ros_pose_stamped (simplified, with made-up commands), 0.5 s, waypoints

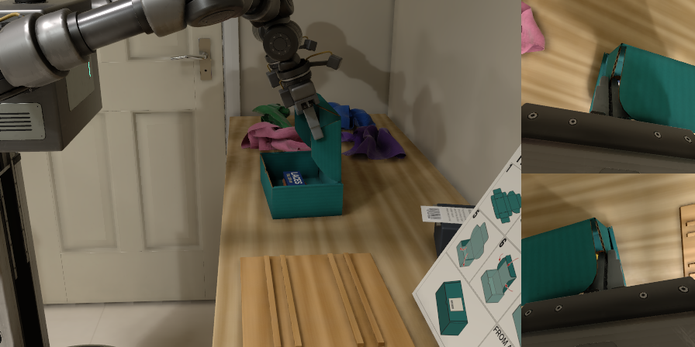R 638 -72 191, 35 1 -94, 4 -100 0, 2. L 621 147 191, 35 4 -94, 13 -99 0, 2. Base. Camera 483 -1281 538, 3 94 -34, 100 -3 -1
right_pose: {position: {x: 0.6382, y: -0.0723, z: 0.1914}, orientation: {x: -0.984, y: -0.019, z: -0.177, w: 0.003}}
right_gripper: {position: 0.0020}
left_pose: {position: {x: 0.6211, y: 0.1469, z: 0.1905}, orientation: {x: -0.982, y: -0.062, z: -0.176, w: 0.011}}
left_gripper: {position: 0.0020}
base: {forward: 0.0000, left: 0.0000, turn_left: 0.000}

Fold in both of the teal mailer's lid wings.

right_pose: {position: {x: 0.6137, y: -0.0719, z: 0.1753}, orientation: {x: -0.958, y: 0.005, z: -0.287, w: 0.011}}
right_gripper: {position: 0.0034}
left_pose: {position: {x: 0.5963, y: 0.1427, z: 0.1749}, orientation: {x: -0.954, y: -0.083, z: -0.287, w: 0.015}}
left_gripper: {position: 0.0034}
base: {forward: 0.0001, left: 0.0000, turn_left: 0.000}
